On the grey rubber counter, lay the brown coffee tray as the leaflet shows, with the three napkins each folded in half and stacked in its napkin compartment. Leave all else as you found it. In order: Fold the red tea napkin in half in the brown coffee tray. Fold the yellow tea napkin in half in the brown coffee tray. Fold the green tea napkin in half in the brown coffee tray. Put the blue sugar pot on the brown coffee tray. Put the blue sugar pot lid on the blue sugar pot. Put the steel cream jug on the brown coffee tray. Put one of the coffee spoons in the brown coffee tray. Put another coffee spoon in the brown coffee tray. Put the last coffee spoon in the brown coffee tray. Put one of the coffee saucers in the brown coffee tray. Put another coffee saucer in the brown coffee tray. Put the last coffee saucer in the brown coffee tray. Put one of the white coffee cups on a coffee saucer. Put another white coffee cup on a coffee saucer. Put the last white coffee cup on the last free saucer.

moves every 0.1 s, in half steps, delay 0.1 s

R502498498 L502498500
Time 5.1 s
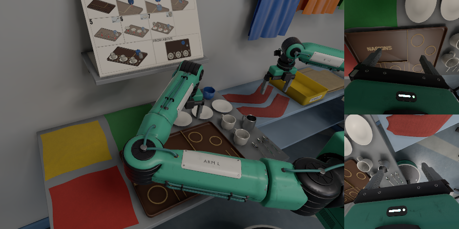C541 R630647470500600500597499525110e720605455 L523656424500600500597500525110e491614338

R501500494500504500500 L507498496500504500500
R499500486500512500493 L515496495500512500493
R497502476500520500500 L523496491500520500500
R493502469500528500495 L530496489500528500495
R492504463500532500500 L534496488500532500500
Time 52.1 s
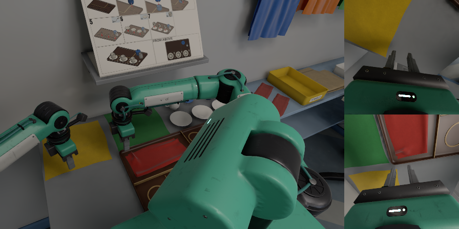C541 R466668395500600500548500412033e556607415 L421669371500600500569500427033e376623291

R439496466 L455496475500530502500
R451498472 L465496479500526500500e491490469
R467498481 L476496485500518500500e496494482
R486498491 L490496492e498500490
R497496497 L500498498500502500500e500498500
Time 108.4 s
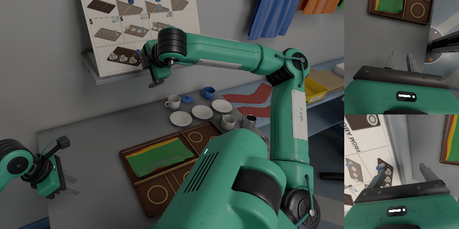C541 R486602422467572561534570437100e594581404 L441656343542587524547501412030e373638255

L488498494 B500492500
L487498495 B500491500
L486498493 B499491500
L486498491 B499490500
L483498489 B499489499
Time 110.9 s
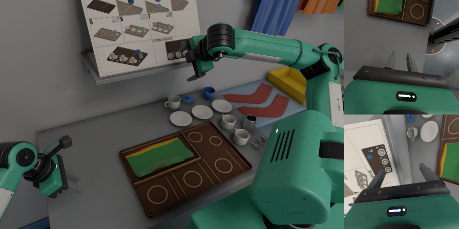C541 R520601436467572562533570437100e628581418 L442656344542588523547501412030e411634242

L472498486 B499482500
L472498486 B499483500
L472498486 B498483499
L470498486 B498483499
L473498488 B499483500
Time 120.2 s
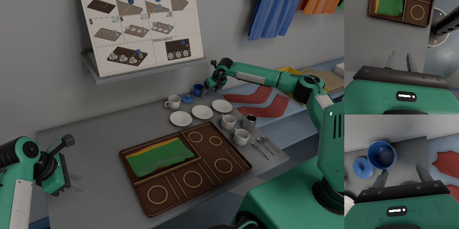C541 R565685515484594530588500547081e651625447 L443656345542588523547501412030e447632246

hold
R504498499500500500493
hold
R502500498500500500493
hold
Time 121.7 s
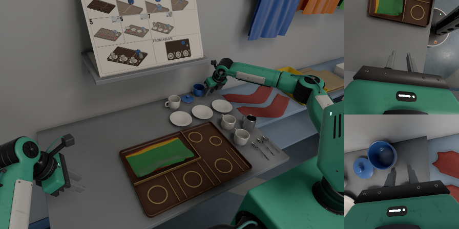C541 R565685515484594530588500547033e651625447 L443656345542588523547501412030e447632246

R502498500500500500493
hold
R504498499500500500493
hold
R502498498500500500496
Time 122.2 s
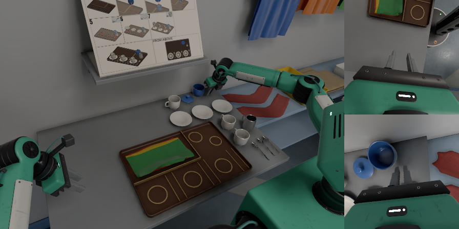C541 R565685515484594530588500547012e651625447 L443656345542588523547501412030e447632246

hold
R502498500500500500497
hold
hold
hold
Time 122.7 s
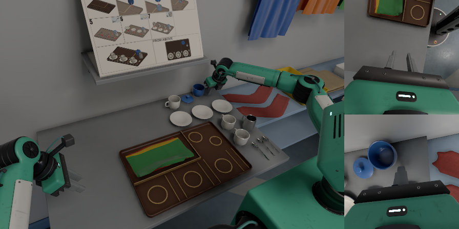C541 R565685515484594530588500547000e651625447 L443656345542588523547501412030e447632246

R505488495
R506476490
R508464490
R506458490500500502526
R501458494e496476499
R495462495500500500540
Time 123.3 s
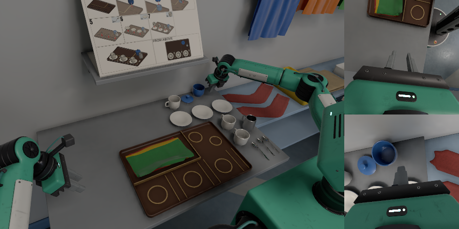C541 R566679513484594530588500547000e653622446 L443656345542588523547501412030e447632246

R487468497500500500537
R481476498500500500532
R476484501
R474492504500500500512
R473500506
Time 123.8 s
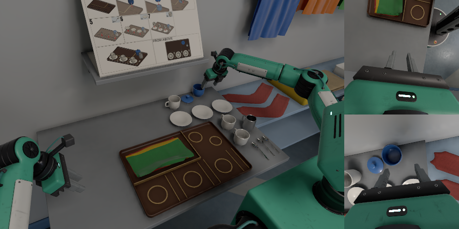C541 R562672513484594530588500547072e649618446 L443656345542588523547501412030e447631246

R471504509500500500506
R475504506
R482502504
R495500503
R500500500
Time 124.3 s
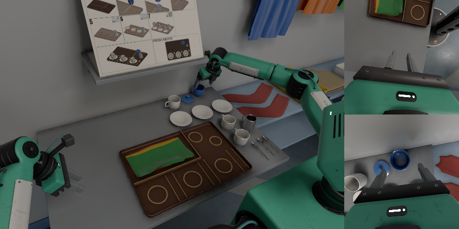C541 R554672514484594530588500547090e640619446 L443656345542588523547501412030e447631246

hold
hold
R499504504
R494512512500500500496
R491520516
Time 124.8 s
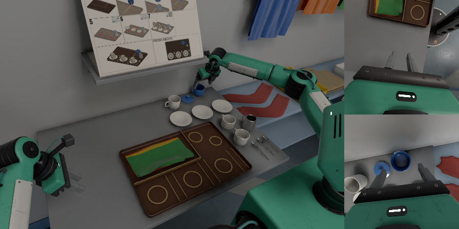C541 R554673515484594530588500547090e639620446 L443656345542588523547501412030e447631246

R492522518
R494522518
R495524513
R496522511
R498520509
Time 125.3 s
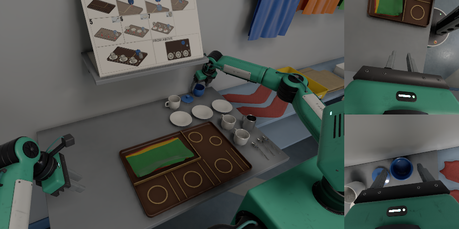C541 R551680520484594530588500547086e633624445 L443656345542588523547501412030e447631246

R499520506
R499520504
R500514502
R502510500
hold
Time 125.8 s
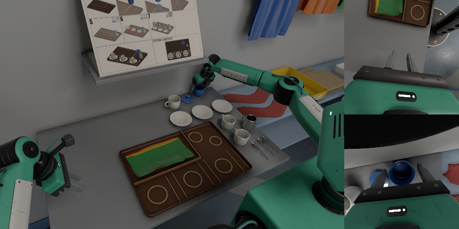C541 R550685522484594530588500547086e630627445 L443656345542588523547501412030e447631246

hold
hold
R502498500500500500497
R502498500500500500497
R502498498500500500497
R503498497500500502497
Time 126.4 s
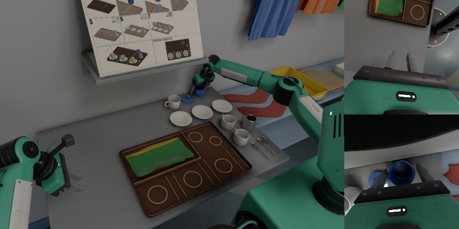C541 R550686522484594530588500547082e630628445 L443656345542588523547501412030e447631246

R504498499500500502497
hold
hold
hold
R502498498500500500497
R502498498500500500497
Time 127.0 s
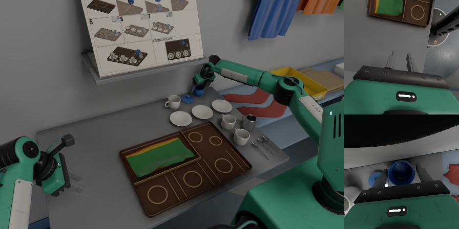C541 R550686522484594530588500547079e630628445 L443656345542588523547501412030e447631246

R502498500500500500497
R504498499
R503498497500500500497
hold
R502498500500500500497
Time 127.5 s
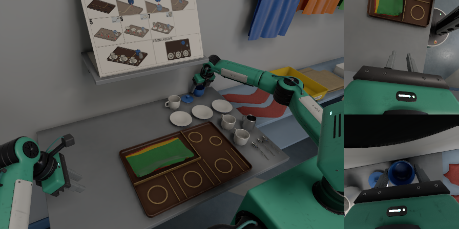C541 R550686522484594530588500547070e630628445 L443656345542588523547501412030e447631246

R502498500
R502498500500500500497
hold
R503498497500500500497
R503498497500500500497
hold
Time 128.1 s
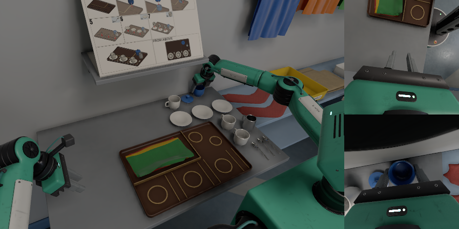C541 R550686522484594530588500547068e630628445 L443656345542588523547501412030e447631246

R502498500500500500497
R502498500500500500497
R502498500500500500497
R503498497502500502497
R503498497502500502497
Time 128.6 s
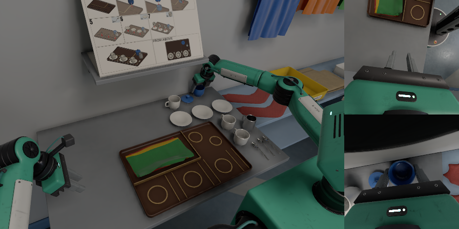C541 R550685522484594530588500547068e630628445 L443656345542588523547501412030e447631246

R504498499500500500497
R502498500500500500497
R502498500500500500500
R503494497
R503486495
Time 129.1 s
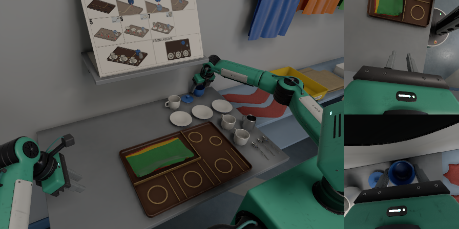C541 R550685522484594530588500547068e630628445 L443656345542588523547501412030e447631246

R505476495
R505474495500500500497
R505478495500500500497
R503488497500500500497
R504496499500500500497
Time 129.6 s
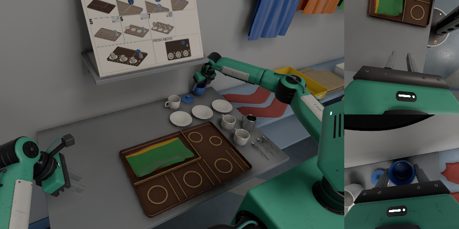C541 R551681521484594530588500547068e632625445 L443656345542588523547501412030e447631246

R502498500500500500497
R502498498500500502497
R502496498500500502497
R504498499500500500497
R504498499500500500497
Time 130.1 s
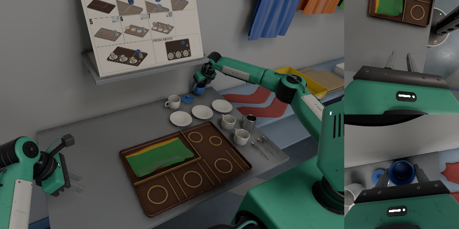C541 R551681521484594530588500547068e632625445 L443656345542588523547501412030e447631246

R503498497500500500497
R505496497500500500497
R511488485500500500497
R518482471
R526474453
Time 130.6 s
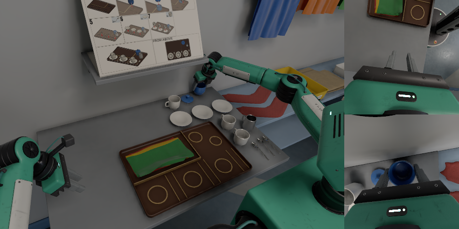C541 R551681520484594530589500547068e633624445 L443656345542588523547501412030e447631246

R530470440
R528472432
R523476429
R519480428
R514484425
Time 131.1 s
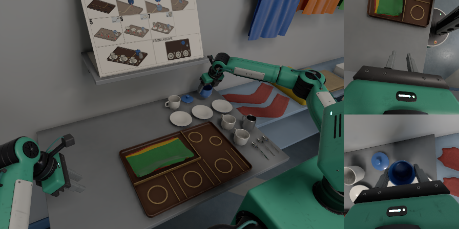C541 R558674505484594531588500547068e649618446 L443656345542588523547501412030e447631246

R504488419e527478494
R493488415498500500497
R484488411498500500497
R480492410498500500497
R478494413500500500497
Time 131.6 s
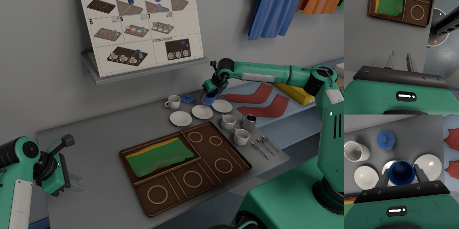C541 R558672483484594530589500546068e656613445 L443656345542588523547501412030e447631246

R477496417500500500497
R473498416498500500497
R469498417498500500497
R467500417500500500497
R466502420500498500497
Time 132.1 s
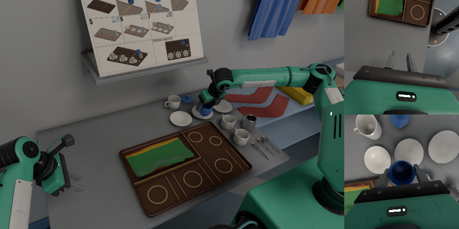C541 R551671461484594530589500546068e652610444 L443656345542588523547501412030e447631246

R466502423500498500497
R470504431e454490496
R478506439e462492496
R486510448e469498497
R492516457
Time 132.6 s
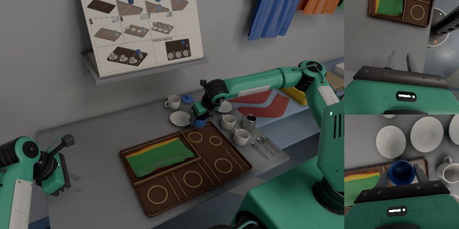C541 R542673442484594531588500547068e641608444 L443656345542588523547501412030e447631246

R494520464
R497520476
R501514485
R503506493
hold
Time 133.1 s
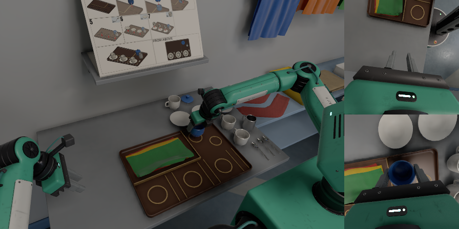C541 R540678434484594530588500547068e637609443 L443656345542588523547501412030e447631246

hold
hold
R504506499
R504514499
R502518500
R502518500
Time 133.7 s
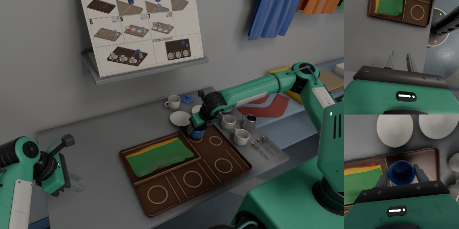C541 R540680434484594530588500547068e636611444 L443656345542588523547501412030e447631246

R502518500
R504516499
R502508500
R502502500
hold
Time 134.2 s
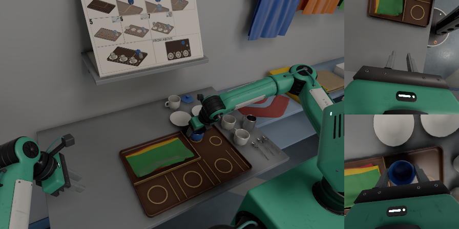C541 R540684434484594530588500547068e636613444 L443656345542588523547501412030e447631246

hold
hold
R504500499
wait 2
R502500500500500500510
hold
R502500500
hold
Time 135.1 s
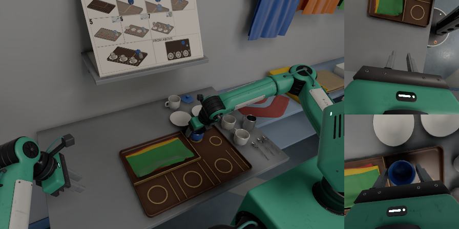C541 R540685434484594530588500547078e636613444 L443656345542588523547501412030e447631246

R502498500500500500506
hold
hold
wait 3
R504480499
R504462499
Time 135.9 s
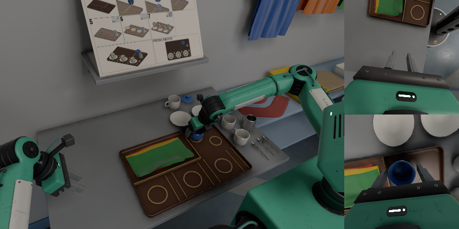C541 R540685434484594530588500547084e636613444 L443656345542588523547501412030e447631246

R502448500
R502446500500500502496
R503458505
R503478516500500500497
R505492548
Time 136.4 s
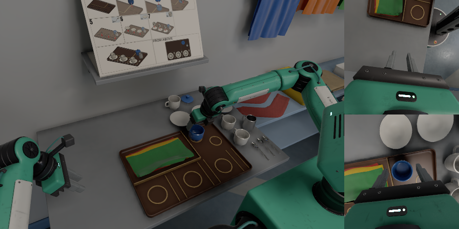C541 R541674435484594531588500547080e638608443 L443656345542588523547501412030e447631246

R509498578500500500497e519508504
R513500593e519510504
R513502593500500500497e517514504
R514514589e513520505
R515524585500502500497
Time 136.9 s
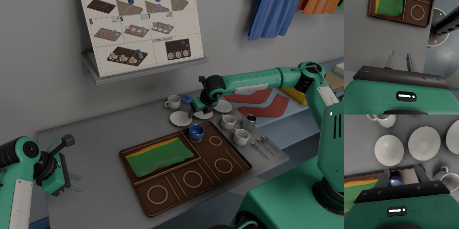C541 R542673454484594530588500547071e643610444 L443656345542588523547501412030e447632246

R512526579
R505522577502500502497
R496516575
R492510574500500502497
R488504572500500500500
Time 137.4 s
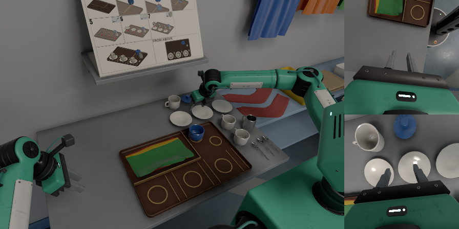C541 R543679475484594530589500547065e643616445 L443656345542588523547501412030e447632246

R488504572502500500497
R487502569
R488502566500500502497
R489500554
R492498539502500500497
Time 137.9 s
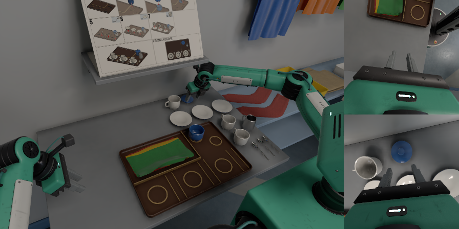C541 R539681494484594530588500547056e635621445 L443656345542588523547501412030e447632246

R496496517502500500500
R501498504502500500497
R504498499500500502500
R504498499500500502497
hold
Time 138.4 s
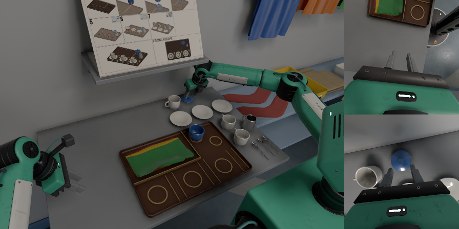C541 R538681500484594530588500547050e631622445 L443656345542588523547501412030e447632246

R499502504500500500497
R496504511
R494510518500500500496
R492512518
R493516516500500500497
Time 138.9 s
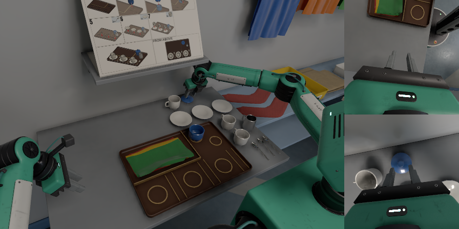C541 R537682502484594530588500547040e629623445 L443656345542588523547501412030e447632246

R497518513
R499516506502500500497
R501510504
hold
R502500500
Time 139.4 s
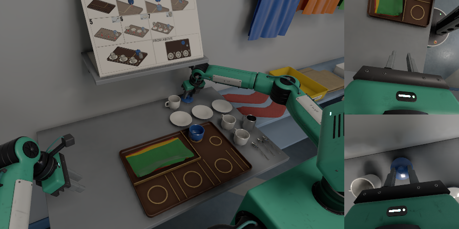C541 R535686505484594530588500547034e625626444 L443656345542588523547501412030e447632246

hold
hold
R502498500500500500497
R504498499498500500497
R503498497498500502497
hold
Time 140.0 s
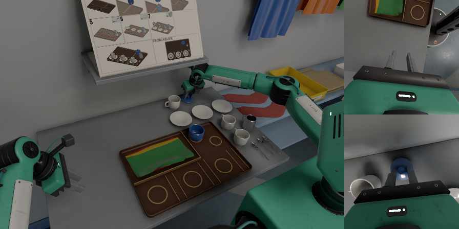C541 R535687505484594530588500547031e625626444 L443656345542588523547501412030e447632246

R502498500
hold
R502498500500500500497
R503498497502500500497
R503498497502500500497
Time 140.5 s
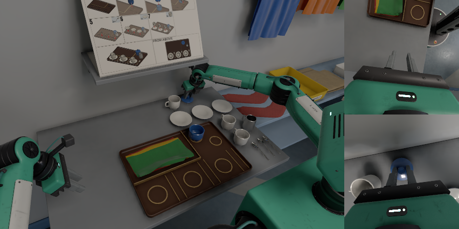C541 R535687505484594530588501547025e625627444 L443656345542588523547501412030e447632246

hold
hold
R502498500498500500497
hold
R502498500500500500497
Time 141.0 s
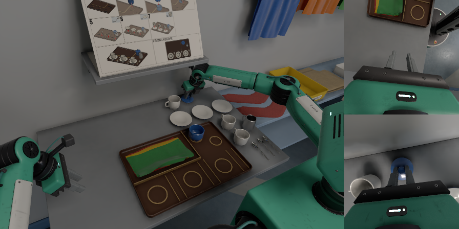C541 R535687505484594530588500547020e625626444 L443656345542588523547501412030e447632246

hold
R502498500500500500497
R502498500500500500497
R504498499500500500497
R503498497500500500497
R503498497500500500497
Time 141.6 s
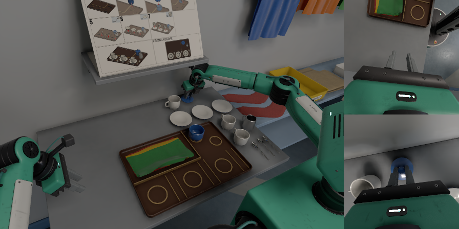C541 R535687505484594530588500547019e625627444 L443656345542588523547501412030e447632246

R502498500500500500497
R502498500500500500497
hold
R502498498500500502497
hold
R504498499500500500497
